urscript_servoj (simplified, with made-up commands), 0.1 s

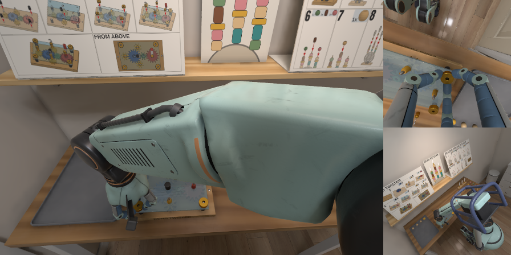R joints -53 9 102 -13 61 -21, 305 342 58, 0 -1 -100, 18 98 -1, 20, tips 0 -18 147, 16 9 147, -15 9 146. Torso joints 28. Base. Head -3 42. Camera 105 206 518, 74 -4 -67, -5 -100 0
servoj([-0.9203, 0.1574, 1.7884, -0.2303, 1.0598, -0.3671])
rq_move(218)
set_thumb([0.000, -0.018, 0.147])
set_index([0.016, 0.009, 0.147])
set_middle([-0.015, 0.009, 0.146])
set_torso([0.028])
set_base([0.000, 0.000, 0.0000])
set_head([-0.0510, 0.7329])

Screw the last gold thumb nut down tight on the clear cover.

servoj([-0.9179, 0.1531, 1.7910, -0.2245, 1.0549, 0.0811])
rq_move(245)
set_thumb([0.000, 0.000, 0.137])
set_index([-0.007, -0.004, 0.132])
set_middle([0.007, -0.004, 0.132])
set_base([0.000, 0.000, 0.0001])
